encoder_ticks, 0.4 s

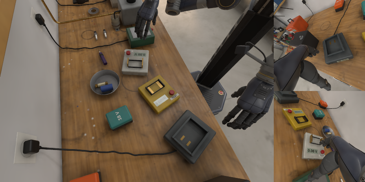R joints 97 63 -41 105 76 -104 -11, 334 -489 155, 0 0 -100, 100 0 0, 96, tips 15 -12 123, 21 106 124, 4 106 125, -13 107 122, -28 104 102. L joints 1 86 -64 75 44 -98 61, 567 -45 163, 0 0 -100, -100 0 0, 96, tips 15 12 123, 21 -106 124, 4 -106 125, -13 -107 122, -28 -104 102. Torso joints 536. Camera 873 -252 627, -39 -23 -89, -49 87 -1
3152,2768,1584,3238,2909,864,1926,96,15,-12,123,21,106,124,4,106,125,-13,107,122,-28,104,102,2063,3028,1316,2900,2548,936,2738,96,15,12,123,21,-106,124,4,-106,125,-13,-107,122,-28,-104,102,536

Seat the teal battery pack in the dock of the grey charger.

3095,2774,1561,3216,2878,898,1900,90,15,-5,124,21,99,125,4,99,125,-12,99,122,-28,101,104,2098,3017,1324,2956,2552,914,2743,96,15,12,123,21,-106,124,4,-106,125,-13,-107,122,-28,-104,102,536
